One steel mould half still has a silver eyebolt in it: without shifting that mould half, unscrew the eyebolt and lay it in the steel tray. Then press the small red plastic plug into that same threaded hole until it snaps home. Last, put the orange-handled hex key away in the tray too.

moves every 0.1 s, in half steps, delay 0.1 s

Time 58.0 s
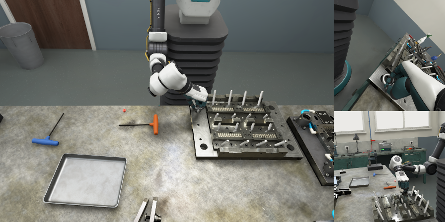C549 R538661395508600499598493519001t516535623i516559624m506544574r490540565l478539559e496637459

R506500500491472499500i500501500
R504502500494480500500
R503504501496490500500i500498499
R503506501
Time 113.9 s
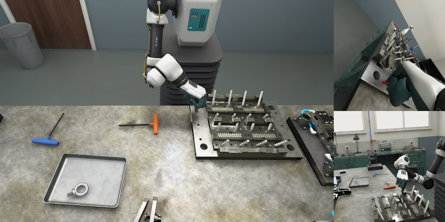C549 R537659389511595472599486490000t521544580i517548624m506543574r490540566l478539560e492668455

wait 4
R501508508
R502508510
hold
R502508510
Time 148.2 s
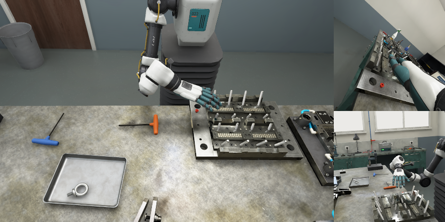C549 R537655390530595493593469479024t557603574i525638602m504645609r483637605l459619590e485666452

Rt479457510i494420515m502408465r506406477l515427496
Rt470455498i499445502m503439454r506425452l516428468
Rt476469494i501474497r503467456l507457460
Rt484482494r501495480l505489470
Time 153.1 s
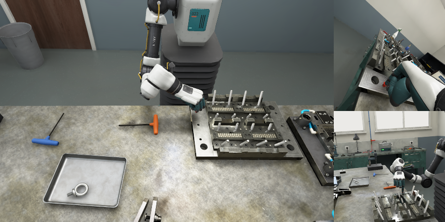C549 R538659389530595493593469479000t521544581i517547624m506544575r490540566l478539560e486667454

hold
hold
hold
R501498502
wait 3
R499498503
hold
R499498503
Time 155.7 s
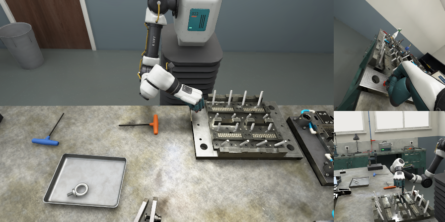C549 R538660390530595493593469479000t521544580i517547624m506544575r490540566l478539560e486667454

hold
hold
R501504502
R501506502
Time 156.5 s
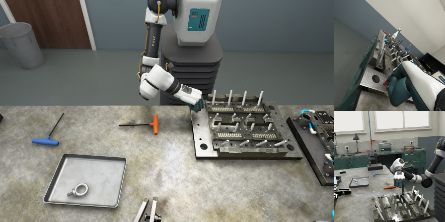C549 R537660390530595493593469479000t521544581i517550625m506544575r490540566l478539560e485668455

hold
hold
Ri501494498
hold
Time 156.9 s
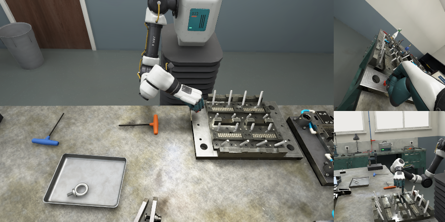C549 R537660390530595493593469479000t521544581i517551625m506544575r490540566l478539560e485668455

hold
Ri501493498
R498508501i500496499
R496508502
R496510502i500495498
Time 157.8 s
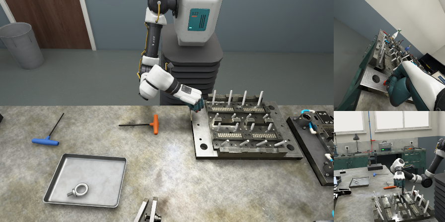C549 R537660390531595493593468479000t521544580i517548625m506544575r490540566l478539560e485668455

hold
R498512501i500497499
R498514501
hold
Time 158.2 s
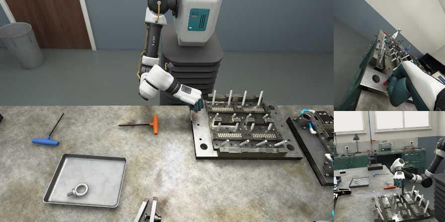C549 R537660390531595493593468479000t521544580i517549625m506544575r490540566l478539560e485668455

R498516501i501495498
hold
R498516501
Ri500496499
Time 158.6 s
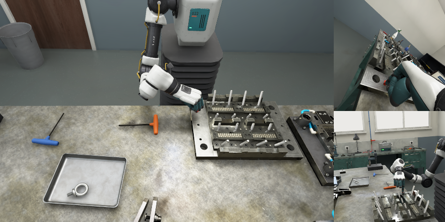C549 R537660390531595493592468479000t521544581i517549625m506544575r490540566l478539560e484668455

hold
hold
R498512501i501494498
R500510500i501493497
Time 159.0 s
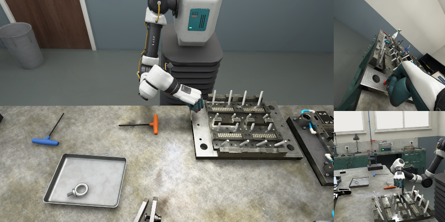C549 R537660390531595493592468479000t521544581i517550625m506544575r490540566l478539560e484668455

R503508501
R504506500
R504504500
hold
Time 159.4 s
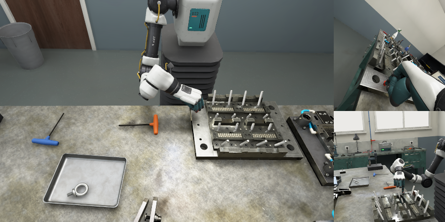C549 R537660390531595493593468479000t521544580i517547624m506544575r490540566l478539560e485668455

R502504499
Ri501496498
R500504500
R500504500
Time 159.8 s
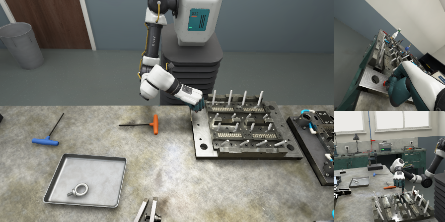C549 R538660389530595493593469479000t521544580i518546624m506544575r490540566l478539560e486667454

hold
Ri500498499
hold
Ri500499499
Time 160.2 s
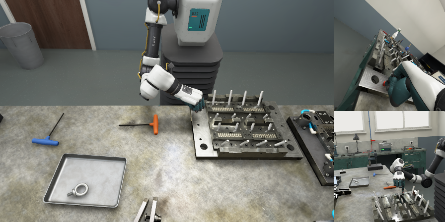C549 R538660389530595493593469479000t521544580i518545624m506544575r490540566l478539560e486667454

Ri499500500
Ri499501500
R501502502i499502500
R503500501i499502500
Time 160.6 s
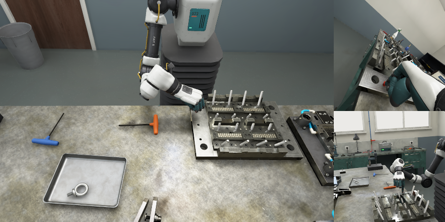C549 R538660389530595493593469479000t521544580i518546624m506544575r490540566l478539560e486667454

Ri499503500
Ri499503501
R503500503i499504501
Ri499505501
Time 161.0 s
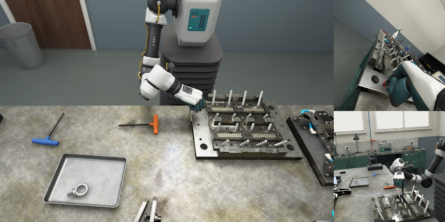C549 R538660389530595493593469479000t521544580i517546624m506544575r490540566l478539560e486667454

Ri499505501
Ri498506501
Ri498506501
Ri498507501
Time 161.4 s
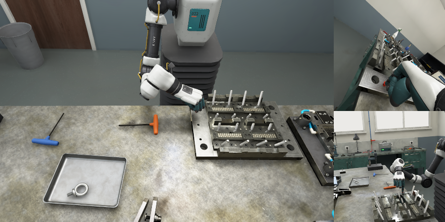C549 R538660389530595493593469479000t521544580i517547624m506544575r490540566l478539560e486667454

Ri498508502
hold
Ri498508501
hold
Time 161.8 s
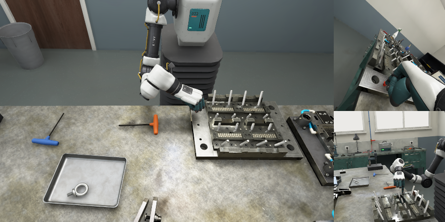C549 R538660389530595493593469479000t521544581i517550625m506544575r490540566l478539560e486667454

hold
hold
R501498502
R499498503
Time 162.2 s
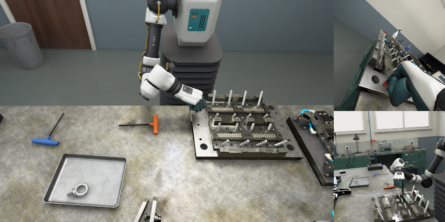C549 R538660389530595493593469479000t521544581i517550625m506544575r490540566l478539560e486667454

hold
R499498503
R499498503
hold
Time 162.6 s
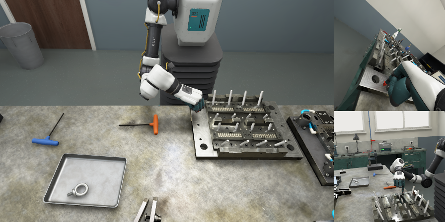C549 R537660390530595493593469479000t521544581i517552626m506544575r490540566l478539560e486667454

hold
Ri499503500
hold
Ri499502500
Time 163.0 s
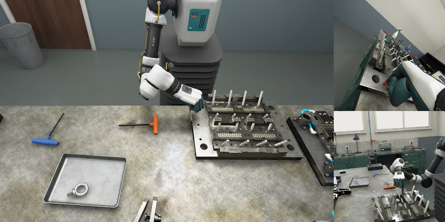C549 R537660390530595493593469479000t521544581i517552626m506544575r490540566l478539560e485667454

R501494502
R501492502
R501492502
R501494502i499502500
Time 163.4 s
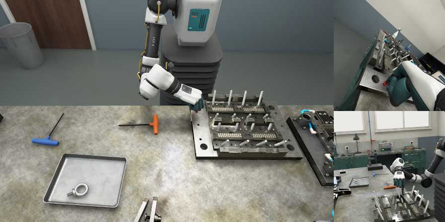C549 R537659390530595493593469479000t521544581i517550625m506544575r490540566l478539560e485667454

R499496503i500499500
hold
hold
Ri500499500
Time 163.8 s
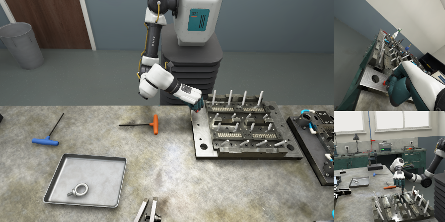C549 R537659390530595493593469479000t521544581i517549625m506544575r490540566l478539560e485667454

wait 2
R503498501
R503500501
R503502501
hold
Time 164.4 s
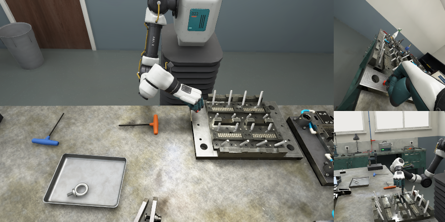C549 R537659390530595493593469479000t521544580i517547624m506544575r490540566l478539560e485667454

hold
R503500503
Ri500502501
hold
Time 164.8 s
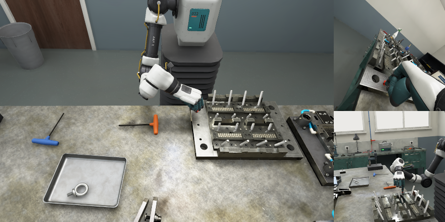C549 R537660390530595493593469479000t521544580i517547624m506544575r490540566l478539560e485667454

hold
hold
hold
R505498502
hold
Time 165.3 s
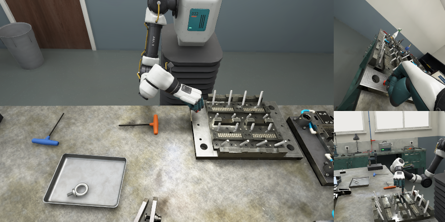C549 R537660390530595493593469479000t521544581i518548624m506544575r490540566l478539560e485667454

Ri499502500
R503498501
hold
Ri499505502
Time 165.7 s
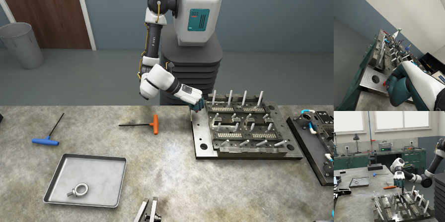C549 R537660390530595493593469479000t521544581i517548624m506544575r490540566l478539560e485667454

R503498501i498506502
Ri500499500
hold
Ri500496499
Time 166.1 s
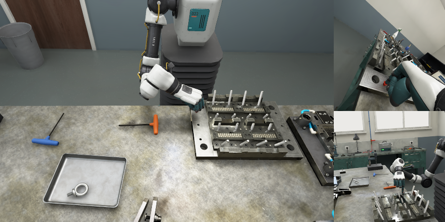C549 R537660390530595493593469479000t521544581i517550625m506544575r490540566l478539560e486667454

R501500502i500498499
R499500503i500498499
R496502502
Ri501494498
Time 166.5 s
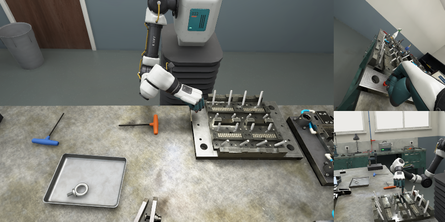C549 R537660390530595493593469479000t521544581i517550625m506544575r490540566l478539560e485667454

R496500502i501495498
Ri501494498
Ri500496499
Ri501495498
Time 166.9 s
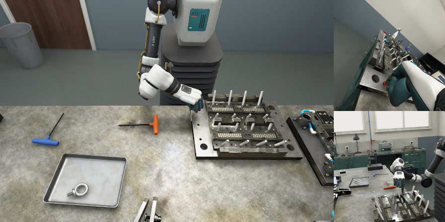C549 R537660390530595493593469479000t521544581i517549625m506544575r490540566l478539560e485667454

Ri500496498
hold
Ri500499500
Ri500501500
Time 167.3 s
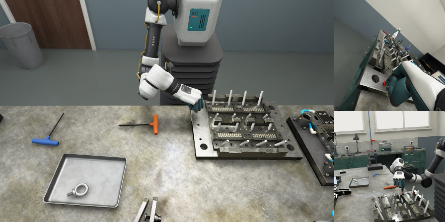C549 R537660390530595493593469479000t521544581i517548624m506544575r490540566l478539560e485667454

Ri500499500
R503502501i501496498
hold
R505502502
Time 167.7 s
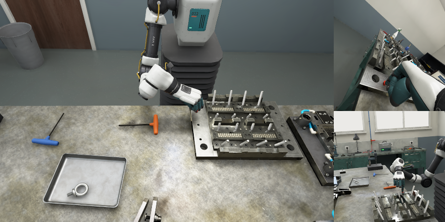C549 R537660390530595493593469479000t521544581i517548625m506544575r490540566l478539560e485667454

Ri500496499
R503502503
Ri501494498
Ri501495498
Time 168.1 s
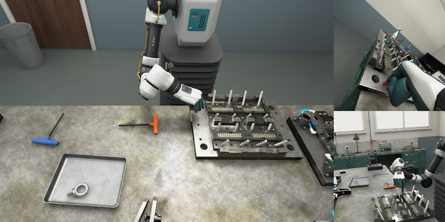C549 R537660389530595493593469479000t521544581i517547624m506544575r490540566l478539560e485667454

hold
Ri500497498
hold
Ri500496498
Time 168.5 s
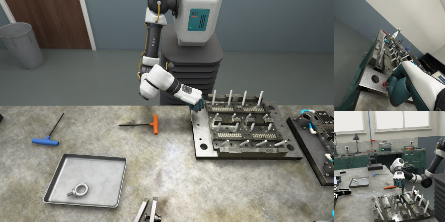C549 R537660389530595493593469479000t521544581i517547624m506544575r490540566l478539560e485667454

R501498502i500498499
R501496502
R499492503i500497499
R499492503i500496499
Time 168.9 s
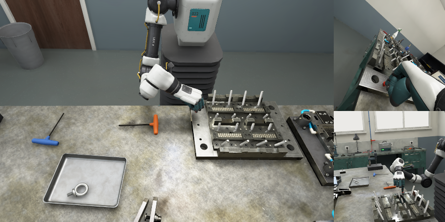C549 R537659389530595493593469479000t521544581i518546623m506544575r490540566l478539560e485667454

R497492503i501496499
R495496504i500501501
R493498505
Ri499503501
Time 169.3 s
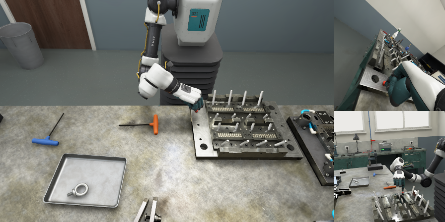C549 R536659390530595493593469479000t521544581i518544623m506544575r490540566l478539560e484667454

Ri499503501
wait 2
R501498502
R500500500
R500502500
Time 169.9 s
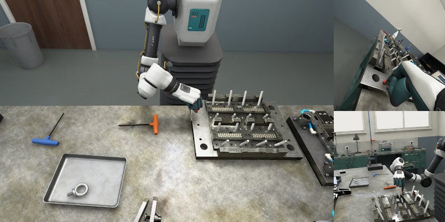C549 R535659390530595493593469479000t521544581i517548625m506544575r490540566l478539560e483667454

R501502502
R503500503
hold
R505500502
